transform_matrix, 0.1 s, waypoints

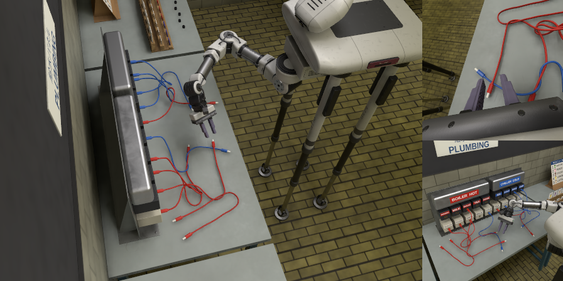R 619 93 121, -22 58 -78, 93 37 1, 30. Base. Camera 936 1148 1640, -17 -55 -82, -97 25 3
matrix: -0.300 0.928 -0.223 0.619 0.722 0.373 0.583 0.093 0.624 0.014 -0.782 0.121; gripper: 0.030
base: 0.000 0.000 0.000

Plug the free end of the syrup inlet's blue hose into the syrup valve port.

matrix: -0.415 0.852 -0.318 0.610 0.660 0.523 0.539 0.106 0.626 0.014 -0.780 0.119
